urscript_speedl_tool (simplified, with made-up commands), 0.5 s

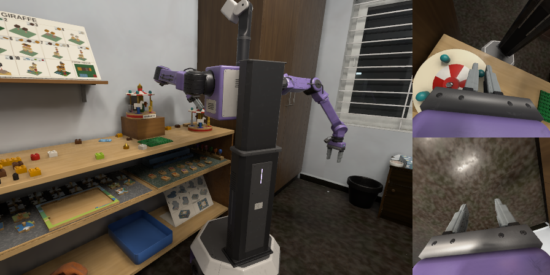R 868 469 1356, 0 100 0, -47 0 88, 60. L -33 164 1511, 60 74 -30, -45 0 -89, 17. Base. Camera 1120, 1 24 97, 100 -3 0

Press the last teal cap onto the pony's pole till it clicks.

right: speedl(in_tool([0.000, 0.000, 0.000, 0.00, 0.00, 0.00]), a=5)
right: rq_move(92)
left: speedl(in_tool([-0.012, 0.000, 0.011, 0.00, 0.00, 0.00]), a=5)
left: rq_move(254)
set_base([0.000, 0.000, 0.000])
